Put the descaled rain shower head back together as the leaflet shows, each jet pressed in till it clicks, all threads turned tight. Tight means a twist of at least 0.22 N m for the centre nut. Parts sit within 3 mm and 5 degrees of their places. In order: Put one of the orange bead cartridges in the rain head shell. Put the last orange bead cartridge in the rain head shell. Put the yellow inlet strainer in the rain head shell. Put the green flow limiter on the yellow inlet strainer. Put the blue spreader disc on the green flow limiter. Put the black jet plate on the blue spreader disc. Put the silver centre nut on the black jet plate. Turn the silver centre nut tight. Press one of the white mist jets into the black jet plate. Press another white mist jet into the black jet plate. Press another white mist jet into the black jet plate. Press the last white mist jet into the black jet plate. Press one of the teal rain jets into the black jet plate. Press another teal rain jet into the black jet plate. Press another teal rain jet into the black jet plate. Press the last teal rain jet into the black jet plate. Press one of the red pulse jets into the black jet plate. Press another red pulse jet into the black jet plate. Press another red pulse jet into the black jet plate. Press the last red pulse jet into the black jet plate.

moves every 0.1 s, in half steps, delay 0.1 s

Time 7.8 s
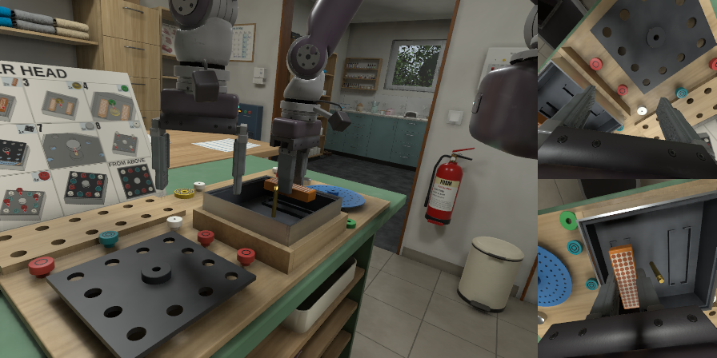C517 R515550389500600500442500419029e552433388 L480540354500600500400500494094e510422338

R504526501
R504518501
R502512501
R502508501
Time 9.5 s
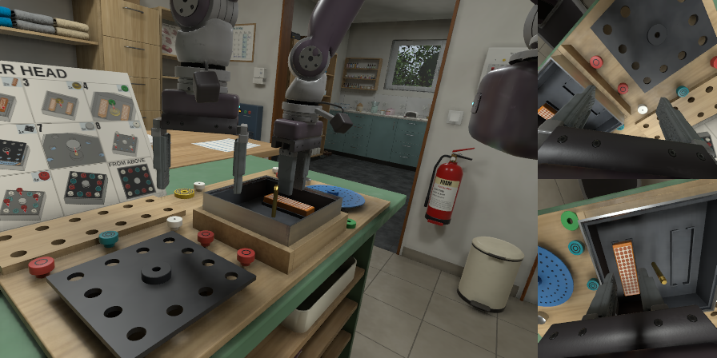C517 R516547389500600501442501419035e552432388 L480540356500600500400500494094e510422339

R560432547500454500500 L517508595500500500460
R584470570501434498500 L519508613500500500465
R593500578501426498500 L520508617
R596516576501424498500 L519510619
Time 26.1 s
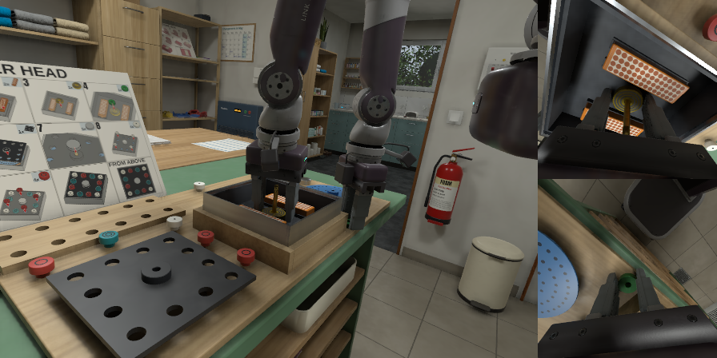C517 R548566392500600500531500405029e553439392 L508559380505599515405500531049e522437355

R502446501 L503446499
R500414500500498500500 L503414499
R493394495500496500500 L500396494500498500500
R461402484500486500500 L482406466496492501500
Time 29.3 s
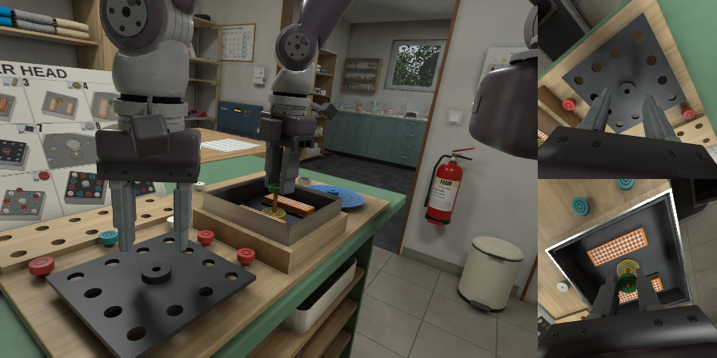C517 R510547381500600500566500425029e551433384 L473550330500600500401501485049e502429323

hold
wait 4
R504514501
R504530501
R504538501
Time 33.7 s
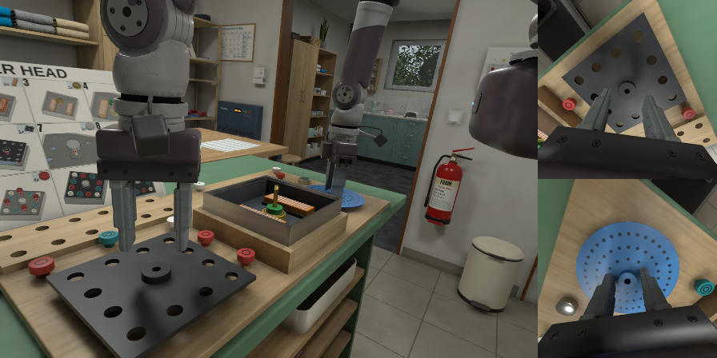C517 R545562428500600500510500401040e561437420 L473550330500600500401500485049e502429323

hold
hold
hold
R503494499
R499474496
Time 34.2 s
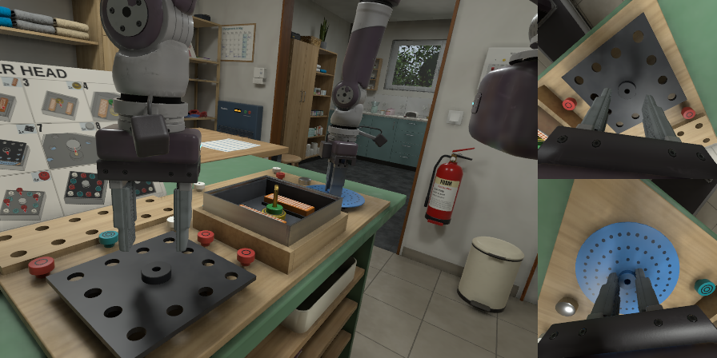C517 R545562428500600500510500401027e561437420 L473550330500600500401501485049e502430323

R494450487
R480428467
R464420445
R448430426
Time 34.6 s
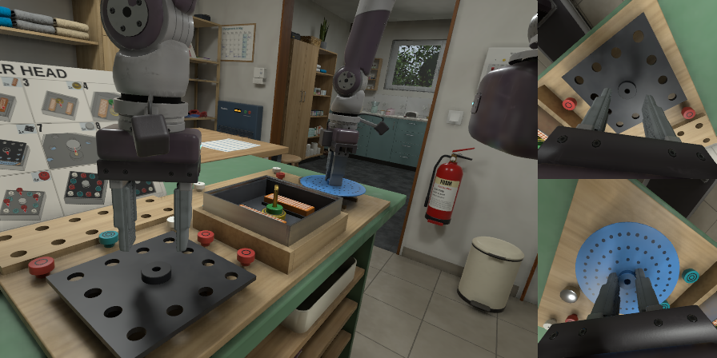C517 R543553425500600500510500401027e563429416 L473550330500600500401501485049e502430323

R439446415
R435460409
R432470404
R431476401
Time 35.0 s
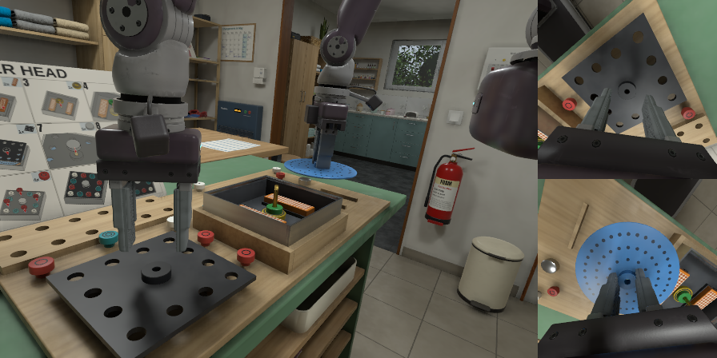C517 R530541408500600501510501401027e562421401 L473550330500600500401501485049e502430323

R432478404
R435484407
R443494416
R459508441
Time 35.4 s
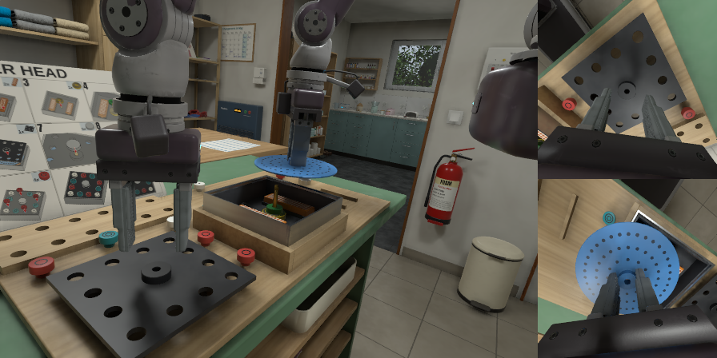C517 R515537389501600501510501401027e557423388 L473550330500600500401500485049e502430323

R478520467
R492524487
R499520496 L504498501
R503510499
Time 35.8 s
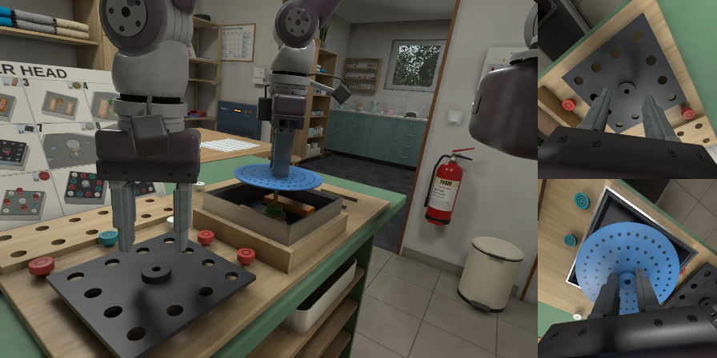C517 R509539380501600501510501401027e553429383 L473550330500600500401501485049e502429323

hold
hold
hold
R502500501
R504504501
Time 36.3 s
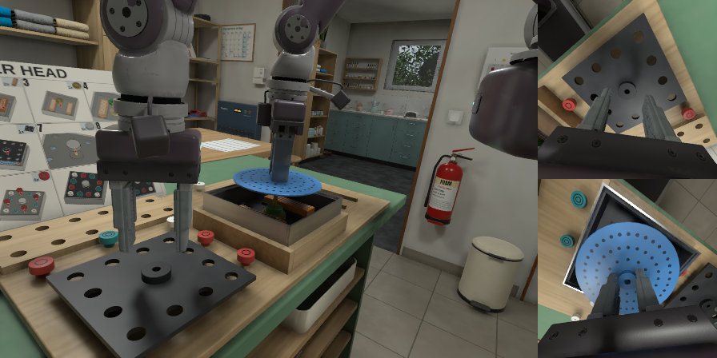C517 R509542380500600500510500401027e553430383 L473550329500600500401501485049e502430323

R504506501
R504508501
R502508501
R502508501
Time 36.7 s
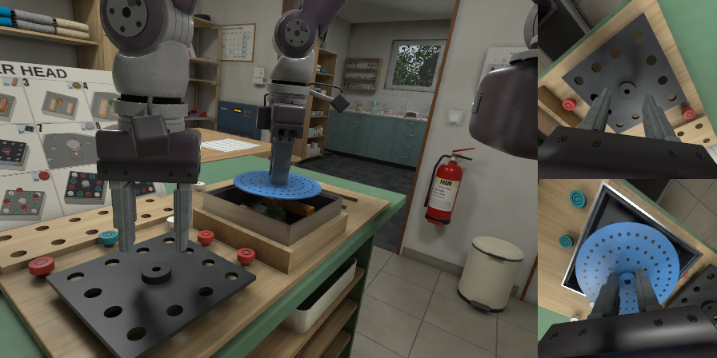C517 R509543380500600500510500401027e552431383 L473550330500600500401501485049e502430323

R504510501
R504510501
R502508501
R502508501
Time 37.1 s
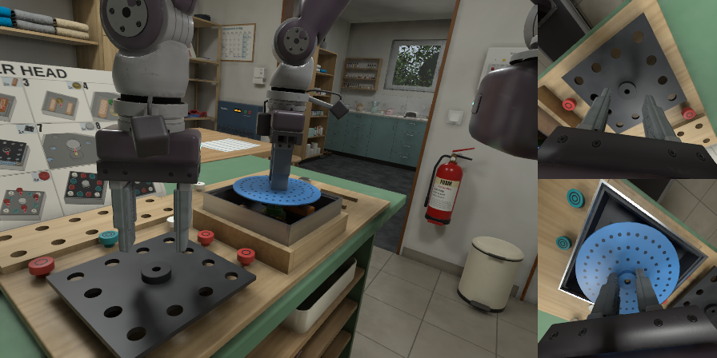C517 R509546380500600500510500401027e552433383 L473550330500600500401501485049e502430323

R502512501
hold
R500498500
R502486501
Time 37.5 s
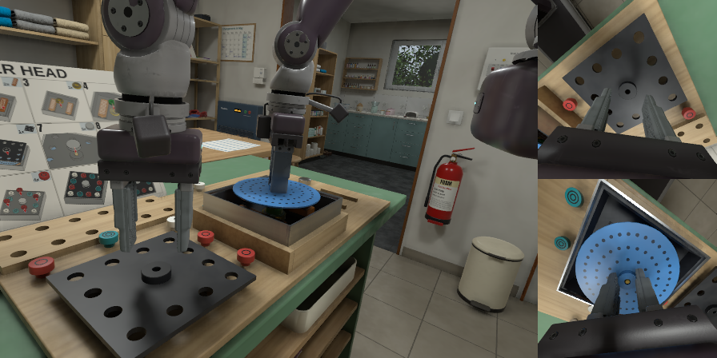C517 R509547380500600500510500401027e551434383 L473550330500600500401501485049e502430323

hold
hold
hold
hold
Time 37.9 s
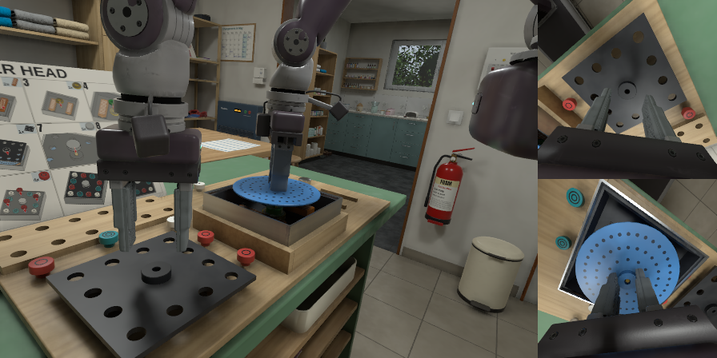C517 R509546380500600500510500401027e552433383 L473550330500600500401500485049e502429323

hold
R503500499
R504502499
R504504501
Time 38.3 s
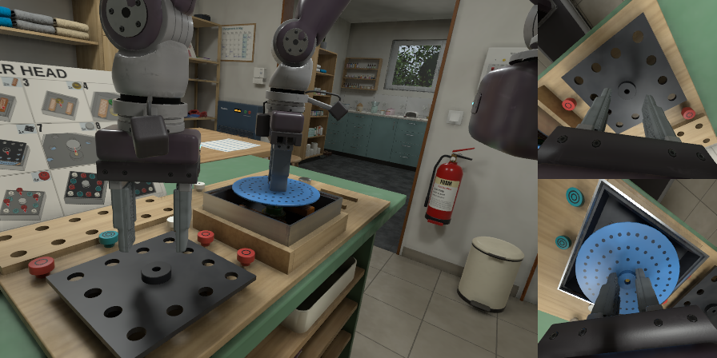C517 R509546380500600500510500401027e551433383 L473550330501600500401501485049e502430323

R504506501
R502506501
R502504501
R504504499
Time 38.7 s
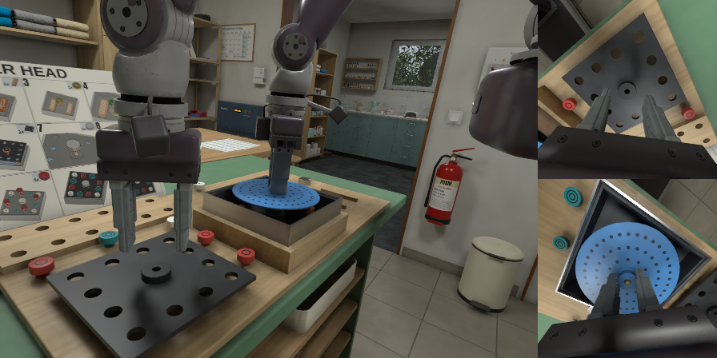C517 R509547380500600500510500401027e551434383 L473550330500600500401501485049e502430323

R504504499
R504504501
R502504501
R502506501
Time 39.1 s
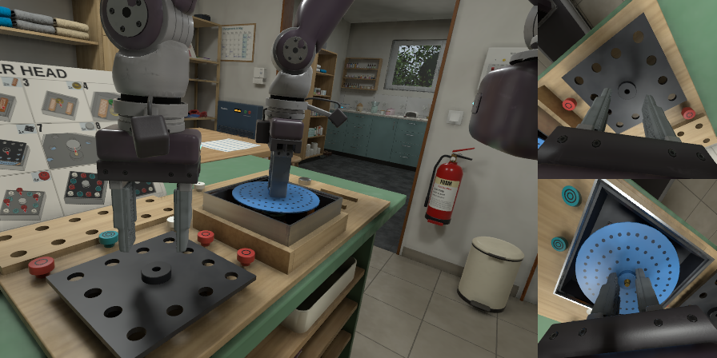C517 R509549380500600500510500401027e551435383 L473550330500600500401501485049e502430323

R502504501
R504504501
R504504499
R503506499
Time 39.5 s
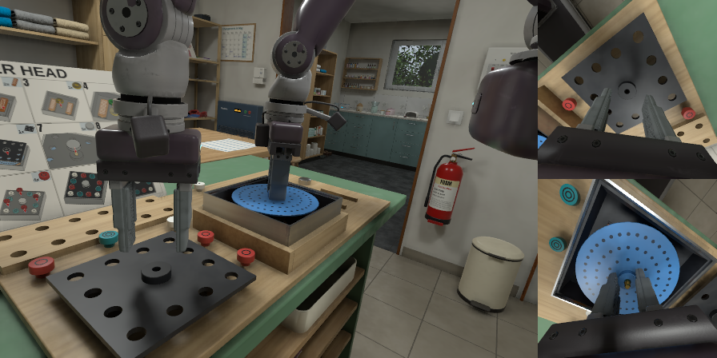C517 R509550380500600500510500401027e550437383 L473550330500600500401501485049e502430323

R502506501
R502504501
R502504501
R502504501
